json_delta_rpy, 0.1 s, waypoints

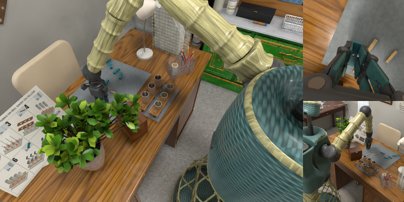R 783 -178 80, 1 0 -100, 3 -100 0, 15. Base. Camera 296 335 942, 21 -56 -80, -95 -32 -3

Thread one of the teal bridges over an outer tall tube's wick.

{"arm": {"position": {"x": -49.8, "y": -45.6, "z": 30.6}, "rotation": {"roll": 0.0, "pitch": 0.5, "yaw": 1.5}, "grip": 0.00}, "base": {"forward": -0.1, "left": 0.0, "turn_left": 0.0}}
